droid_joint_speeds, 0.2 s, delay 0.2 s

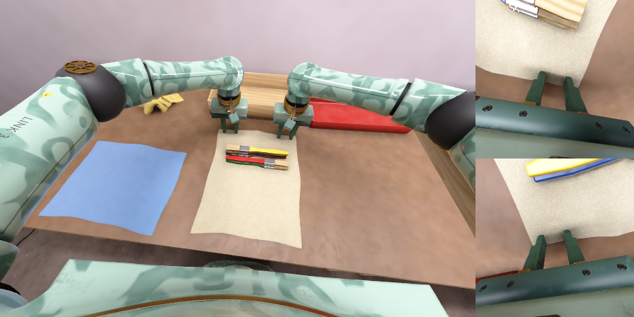R joints 92 24 -96 76 112 -94 85, 573 -139 16, -1 -1 -100, 7 100 -1, 31. L joints 95 9 -102 61 118 -91 81, 587 56 16, -1 1 -100, -1 100 1, 31. Torso joints 259. Base. Camera 170 4 479, 54 3 -84, 6 -100 0

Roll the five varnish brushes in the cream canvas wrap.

[-0.03, -0.02, 0.00, -0.04, -0.03, 0.02, -0.03, 0.72, -0.03, -0.01, 0.00, -0.02, -0.03, 0.02, -0.01, 0.72, 0.000, 0.000, 0.000, 0.00]
